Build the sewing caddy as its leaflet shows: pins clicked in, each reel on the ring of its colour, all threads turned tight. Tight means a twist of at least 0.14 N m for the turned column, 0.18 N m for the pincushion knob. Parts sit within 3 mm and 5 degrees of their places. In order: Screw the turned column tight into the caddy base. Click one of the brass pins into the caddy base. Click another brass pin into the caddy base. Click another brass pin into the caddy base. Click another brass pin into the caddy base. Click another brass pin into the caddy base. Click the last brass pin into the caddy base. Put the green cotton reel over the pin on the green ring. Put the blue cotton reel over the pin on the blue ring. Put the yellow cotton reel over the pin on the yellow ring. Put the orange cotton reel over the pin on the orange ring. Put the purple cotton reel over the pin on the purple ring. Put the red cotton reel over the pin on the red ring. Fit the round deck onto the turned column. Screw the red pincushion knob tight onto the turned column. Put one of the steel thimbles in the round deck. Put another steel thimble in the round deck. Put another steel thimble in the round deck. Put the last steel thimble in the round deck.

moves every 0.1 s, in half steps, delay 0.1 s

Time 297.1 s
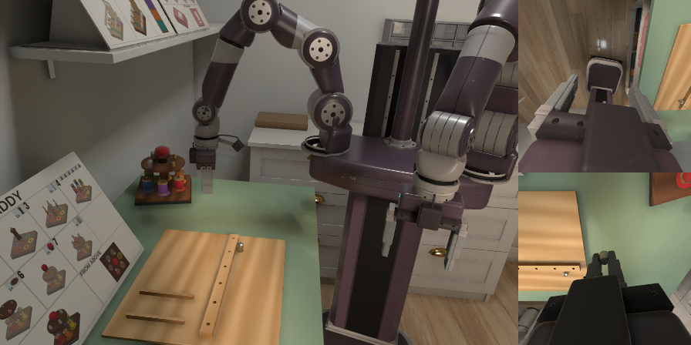C524 R472621497500600499491501600016e505502495 L579600391500600500406500535094e613496430

R449476598504492500500
R449478598503490502500
R447480597502490501500
R447482597502490501500
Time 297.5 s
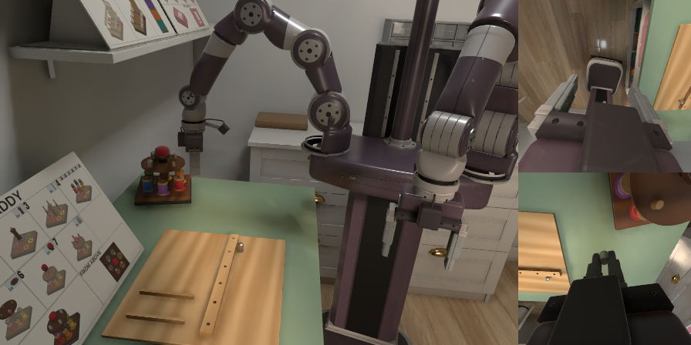C524 R459616519501600499484501599016e501504508 L579600391500600500406500535094e613496430

R446484598502492501500
R449486598502492501500
R448490595502492501500
R455494585502492501500
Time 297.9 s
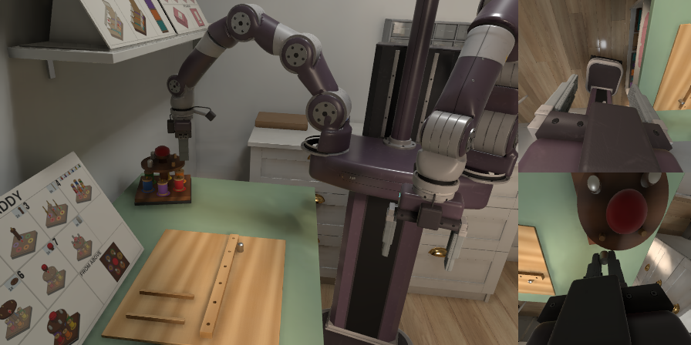C524 R447614538501600499478501598016e496511518 L579600391500600500406500535094e613496430

R463496571503494502500
R475498548503496502500
R486500531
R493502515
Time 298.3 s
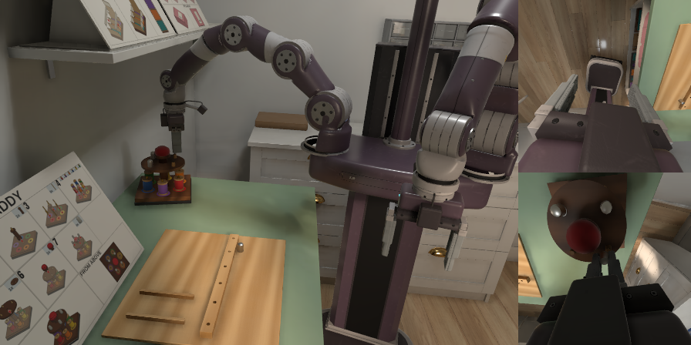C524 R441614549500600500475500597016e493517523 L579600391500600500406500535094e613496430

R499502506
hold
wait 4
R502498497
hold
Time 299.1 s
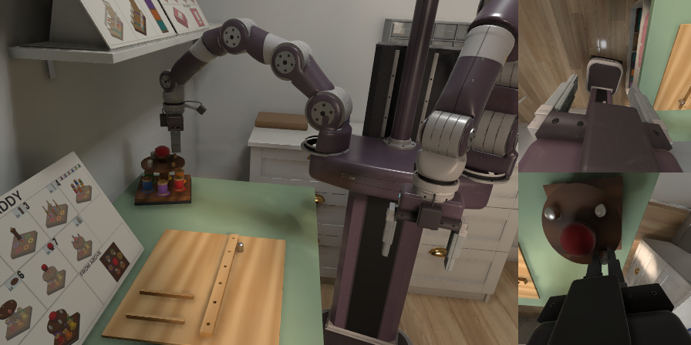C524 R441614550500600500475500597016e493518524 L579600391500600500406500535094e613496430

hold
hold
R502506501
R501512503499500497500
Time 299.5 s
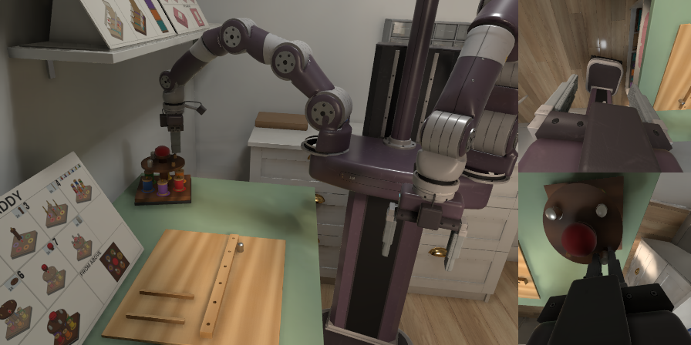C524 R441615550500600500475500597016e492518524 L579600391500600500406500535094e613496430

R501516503
R502516501
R503516499
R503514499
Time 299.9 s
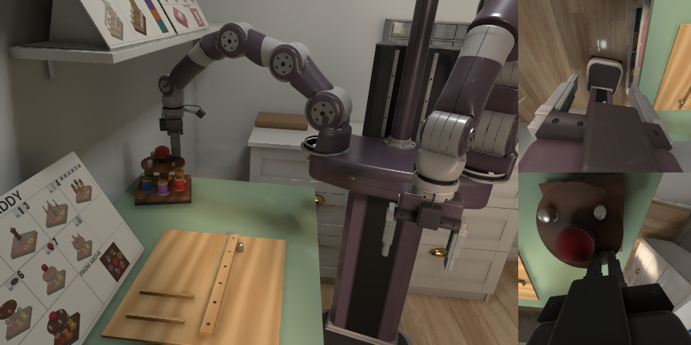C524 R440619550502600500475500597016e491521525 L579600391500600500406500535094e613496430

hold
hold
hold
R502502501500500500510
R502502501500500500509
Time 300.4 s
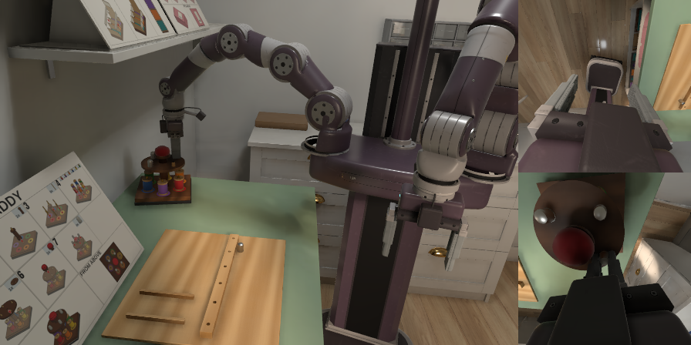C524 R440619550501600500475500597016e491522525 L579600391500600500406500535094e613496430

hold
R503496499
R503490499
R503478499
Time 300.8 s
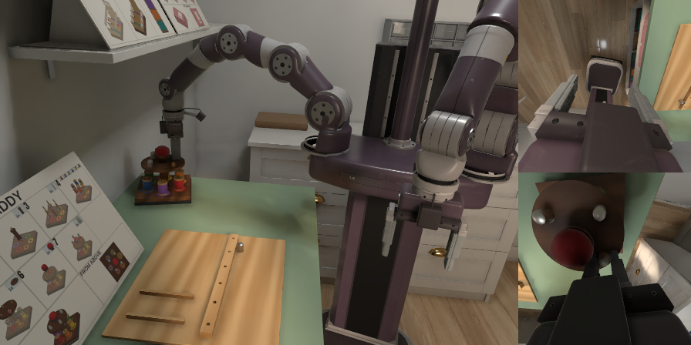C524 R440620550501600500475500597025e491522525 L579600391500600500406500535094e613496430

R503470499
R505470496
R512476484
R524482465500502500500
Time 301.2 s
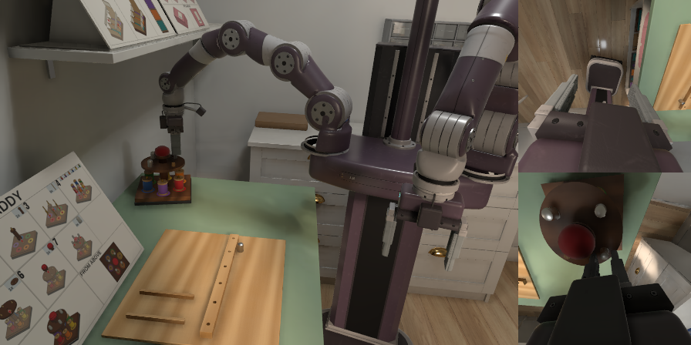C524 R441615550501600500475500597025e492519524 L579600391500600500406500535094e613496430

R537486443499504502500
R550494423499508502500
R556504410500510500506
R560512403498510499500
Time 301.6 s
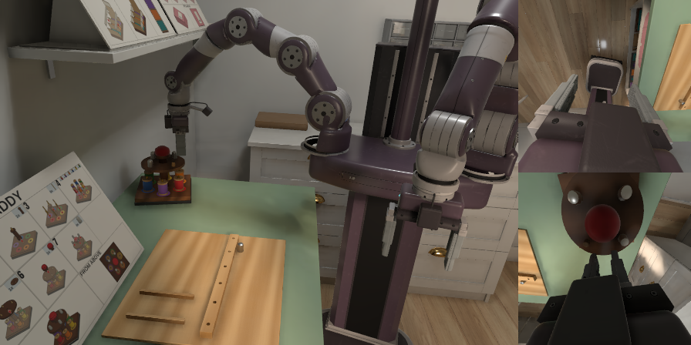C524 R449613537500600500479500598025e499508516 L579600391500600500406500535094e613496430

R561516401498510499500
R560520403498512499500
R560522403498512499500
R560522403498512499500
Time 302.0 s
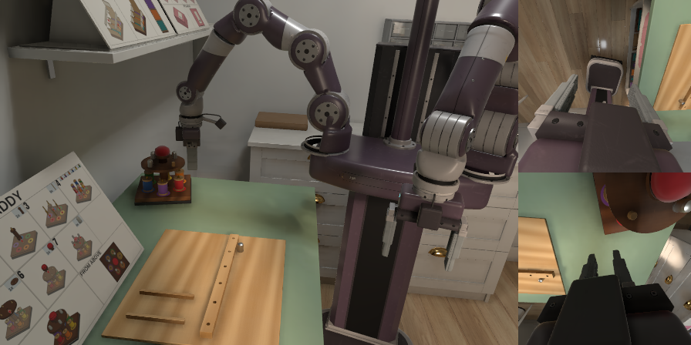C524 R462617516500600501487499599031e503503505 L579600391500600500406500535094e613496430

R560524403498512499500
R560524403498510499500
R560526403498510499500
R562526404498512499500
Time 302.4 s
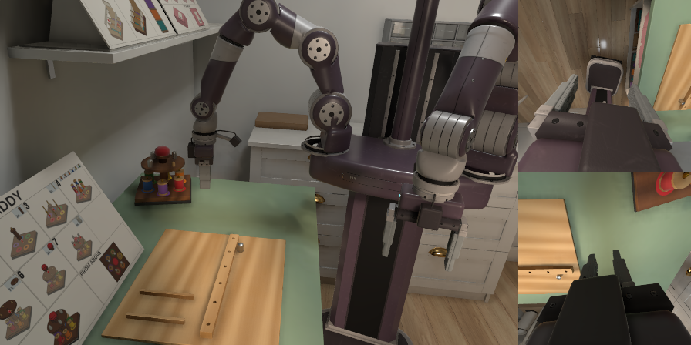C524 R474622496500600501495499600031e506502494 L579600391500600500406500535094e613496430

R562528404497512501500
R562528404497510501500
R562530407497510501500
R563534410497510498500
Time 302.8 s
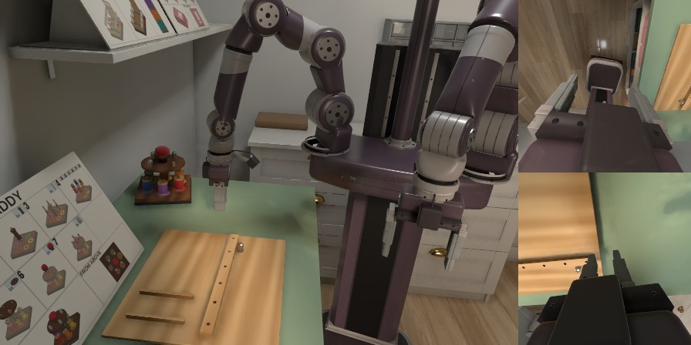C524 R487628476500600501503499600031e508504480 L579600391500600500406500535094e613496430

R559534416497508498500
R549530429497506501500
R535524451497506501500
R521516473
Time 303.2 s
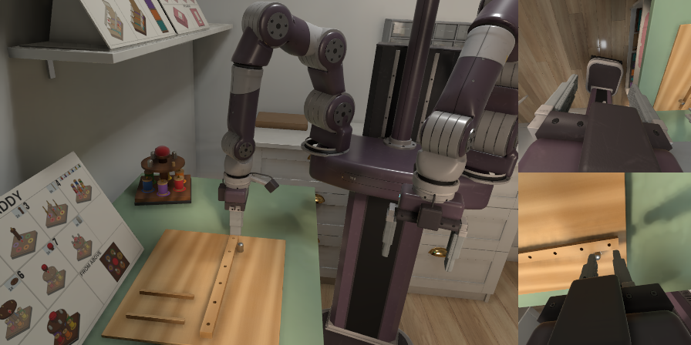C524 R498635461500600501509499600031e510509467 L579600391500600500406500535094e613496430

R511512490
R505508496
R501504498
hold
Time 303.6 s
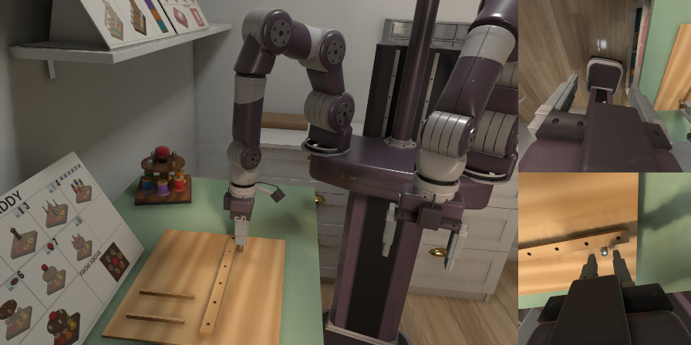C524 R499637459500600500510500599031e510511465 L579600391500600500406500535094e613496430

hold
hold
R504504500
R506512499e502514497
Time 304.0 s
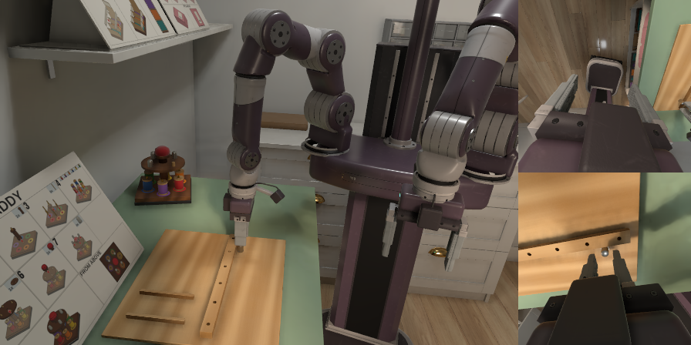C524 R499638459500600500510500599031e510511465 L579600391500600500406500535094e613496430

R506524499e502526497 Le498500499
R504530500500498500500e501532498 Le496496495
R503526499e496524495
R502518501e499518497 Le500500500
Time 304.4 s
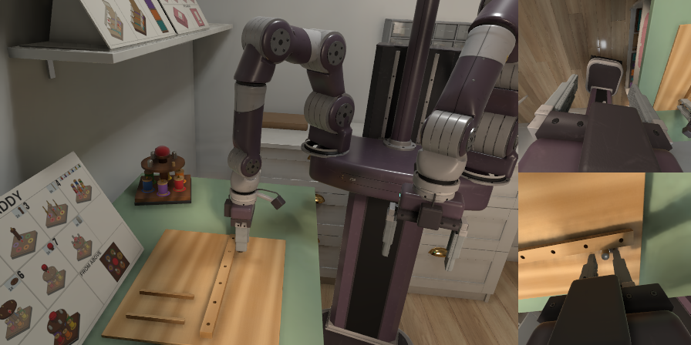C524 R500643458500600500509500600031e509517464 L579600391500600500406500535094e612496430

R502506501e500506500
Re500500500
hold
R502498501500500500469
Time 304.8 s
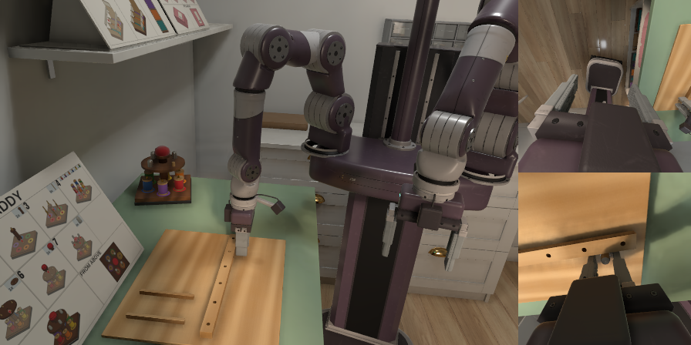C524 R500645458500600500509500600031e509518464 L579600391500600500406500535094e612495430

hold
hold
hold
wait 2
R502486501
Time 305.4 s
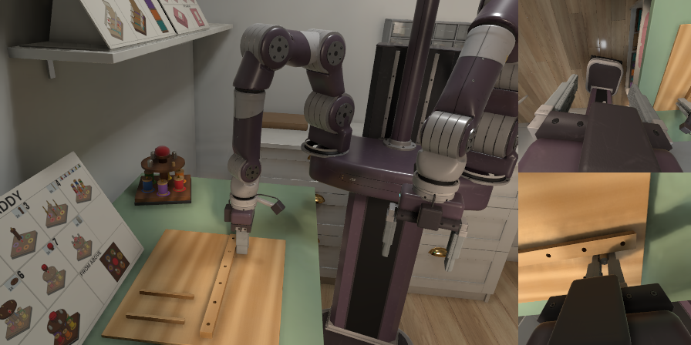C524 R500645458500600500509500600016e509518464 L579600391500600500406500535094e612495430

R500472504e502474504 Le500502500
R492452516500502500500e496454514 Le500504500
R483438532e499444532 Le500504500
R467436553500502500500
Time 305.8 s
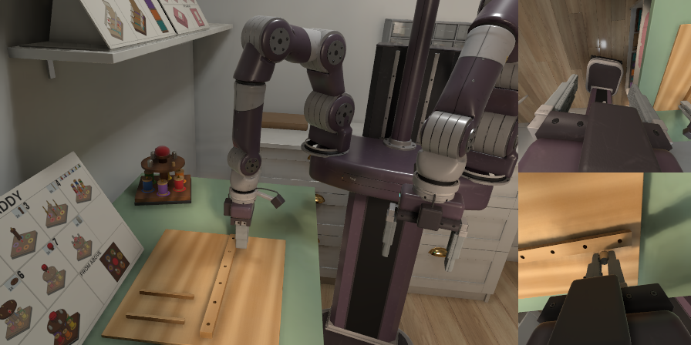C524 R499638460500600500510500599016e509510468 L579600391500600500406500535094e613496430

R453444572502504501500
R444454583
R441462588503504499500
R438468589503506499500
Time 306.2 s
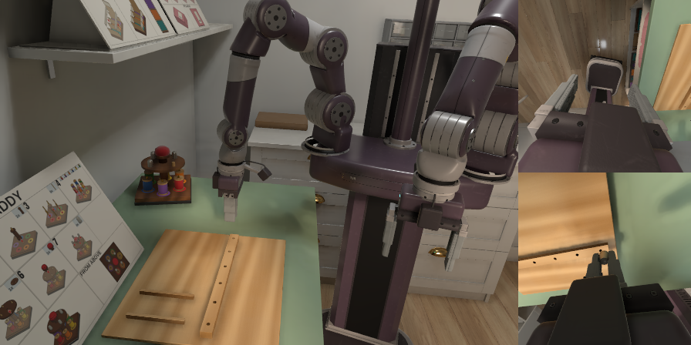C524 R488627474500600499512501599016e508502483 L579600391500600500406500535094e613496430

R437472590
R437472590502504501500
R437472588503506502500
R437474588
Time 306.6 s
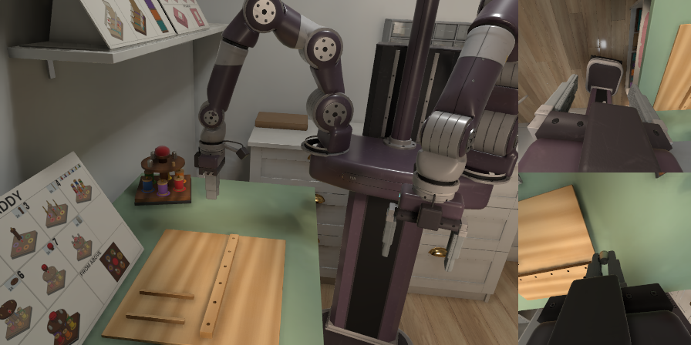C524 R476622490501600499515501599016e506501492 L579600391500600500406500535094e613496430

R438474589503504499500
R438474589502504501500
R437476588502506501500
R437480588
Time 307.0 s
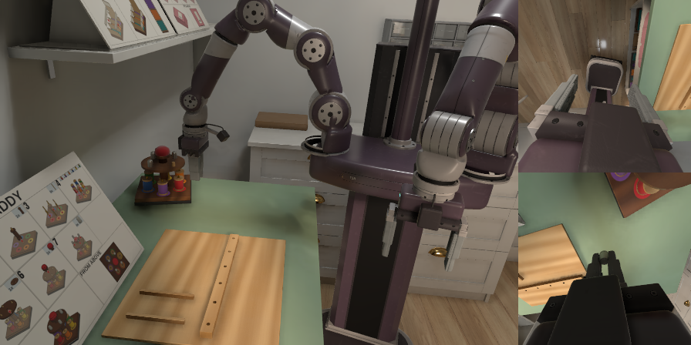C524 R461616510501600499519501598016e502504505 L579600391500600500406500535094e613496430

R437482588502504501500
R443488578502504501500
R451492564
R466496545
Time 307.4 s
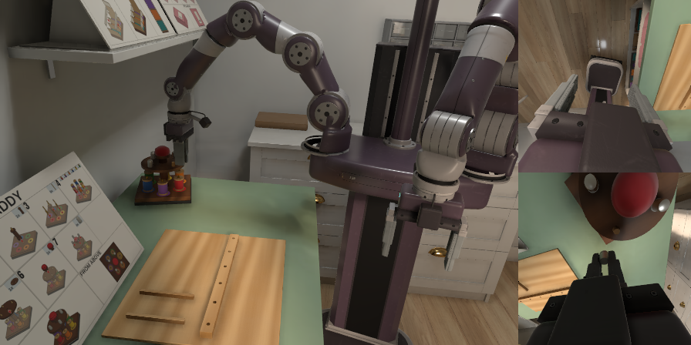C524 R449614525501600499522501598016e497508511 L579600391500600500406500535094e613496430

R480498528502502501500
R492502514
hold
R502500501
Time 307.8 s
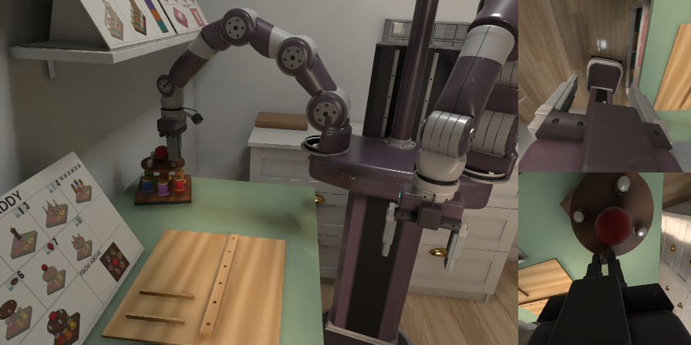C524 R443614532501600500523500597016e494512515 L579600391500600500406500535094e613496430

hold
hold
R502506501
R502514504
R502516504
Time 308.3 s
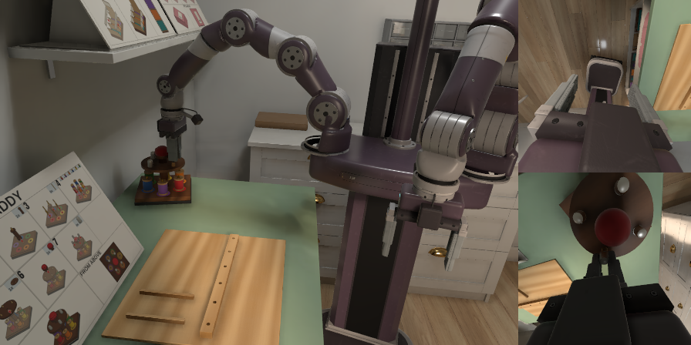C524 R443615532501600500523500597016e493513515 L579600391500600500406500535094e613496430

R502516501500500500500
R503516499
R503514499
R502508501
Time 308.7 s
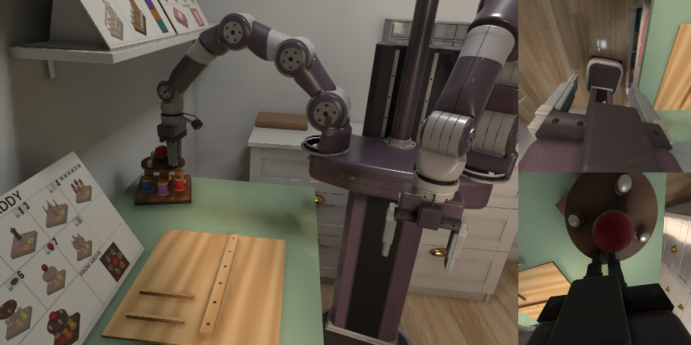C524 R443619532501600500523500597016e492515515 L579600391500600500406500535094e613496430

hold
hold
hold
R503502499500500500510
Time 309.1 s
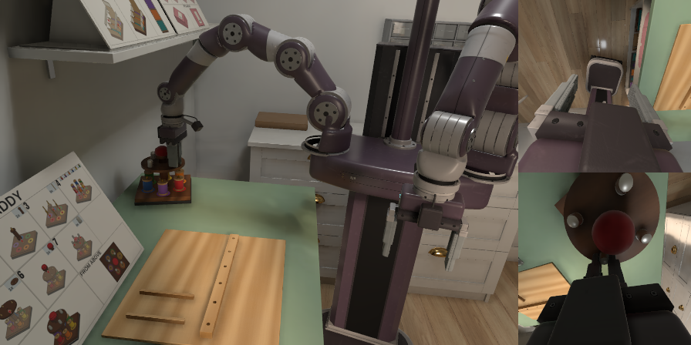C524 R443619532501600500523500597016e492515515 L579600391500600500406500535094e613496430

R503502499500500500509
R502500501
hold
R504490500
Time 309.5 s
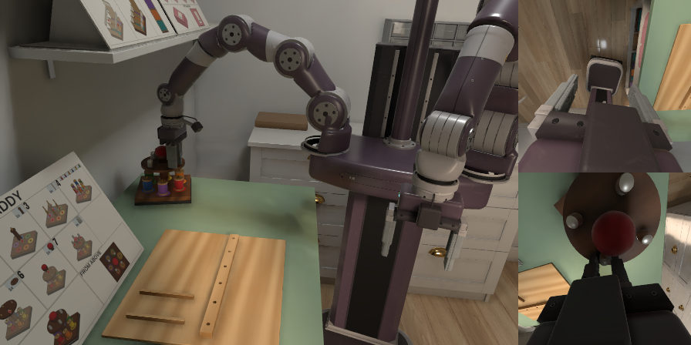C524 R443620532501600500523500597025e492516516 L579600391500600500406500535094e613496430

R504480500
R508470498
R518462494
R538460488
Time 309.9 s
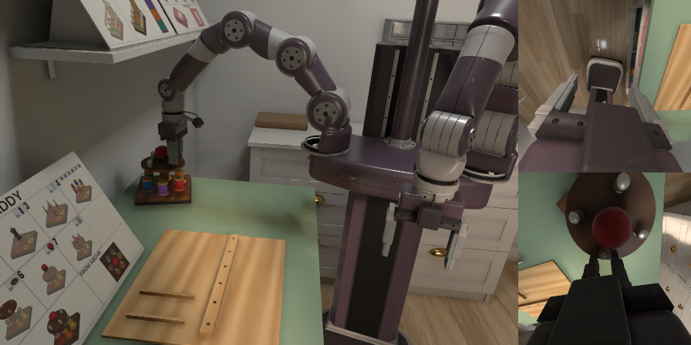C524 R444615532501600500523500597025e493513515 L579600391500600500406500535094e613496430

R565462479
R583462472500500500540
R593462468500500500540
R590464468499500497540
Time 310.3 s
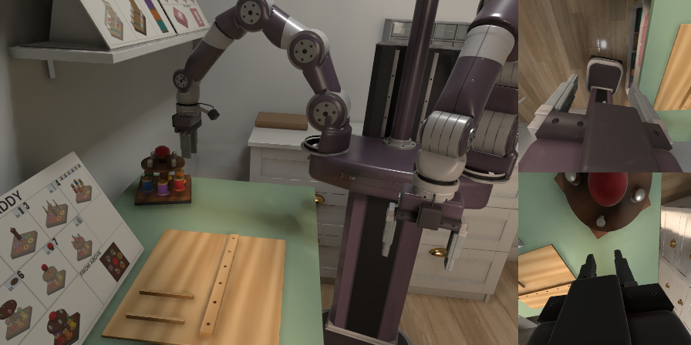C524 R458608527500600500523500597051e503503512 L579600391500600500406500535094e613496430

R581470472499500497529
R564478481
R542484489
R526490492
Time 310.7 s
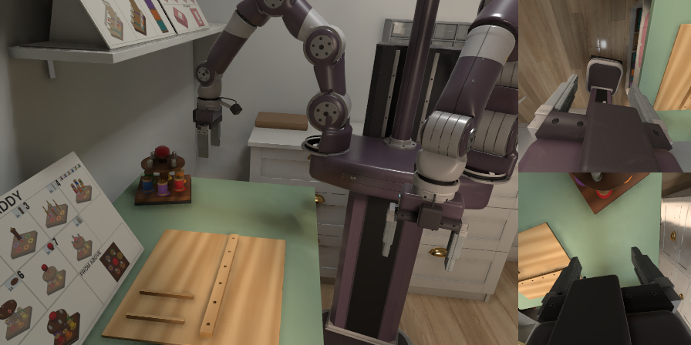C524 R473602522500600501523500597094e518493507 L579600391500600500406500535094e613496430

R515494495
hold
hold
R503498499
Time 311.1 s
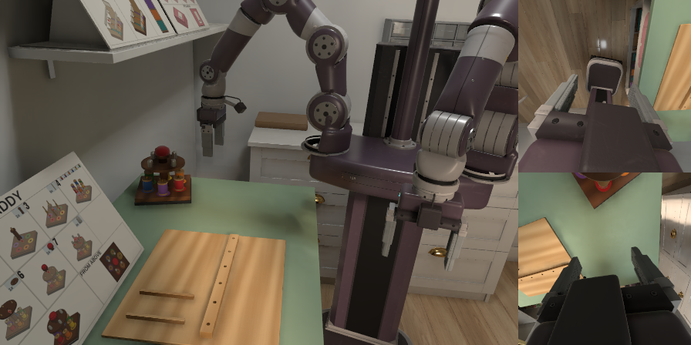C524 R475601522501600500523500597094e519492507 L579600391500600500406500535094e613496430

hold
hold
hold
hold
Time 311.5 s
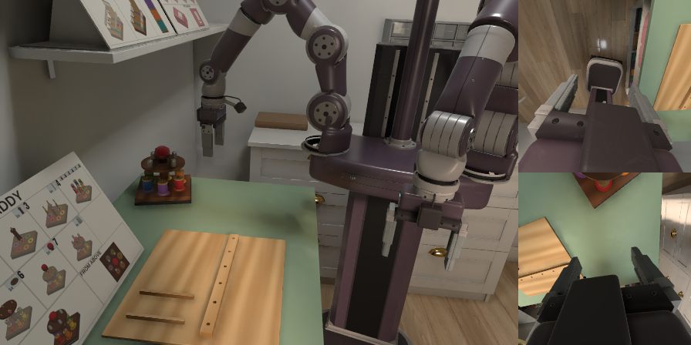C524 R475601521501600500523500597094e519492507 L579600391500600500406500535094e613496430

hold
hold
hold
hold
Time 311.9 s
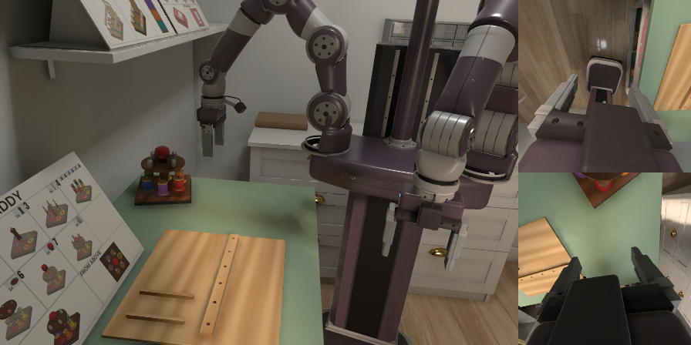C524 R475601521501600500523500597094e519492507 L579600391500600500406500535094e613496430

done
